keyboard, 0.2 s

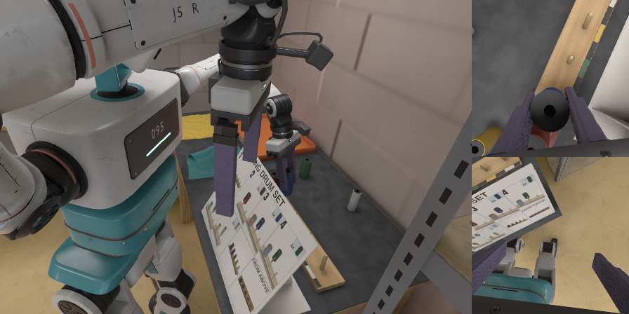R 18 276 358, 0 100 0, -29 0 -96, 128. L 199 582 740, 21 96 -17, -64 0 -77, 44. Base. Camera 714, 3 55 83, 100 -5 0

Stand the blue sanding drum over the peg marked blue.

L> a1 f10 j1 x7
